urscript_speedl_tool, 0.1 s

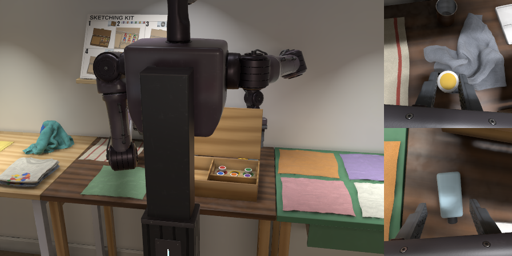R 264 729 1661, 1 98 -17, -100 0 -5, 62. L -186 710 1700, 21 86 47, 91 0 -41, 29. Base. Camera 814, 0 36 93, 100 1 0

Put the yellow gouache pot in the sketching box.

speedl(in_tool([0.000, 0.000, 0.000, 0.00, 0.00, 0.00]), a=5) # right
rq_move(110) # right
speedl(in_tool([-0.152, 0.063, -0.113, 0.12, -0.14, -0.24]), a=5) # left
rq_move(198) # left
set_base([0.000, 0.000, 0.00])
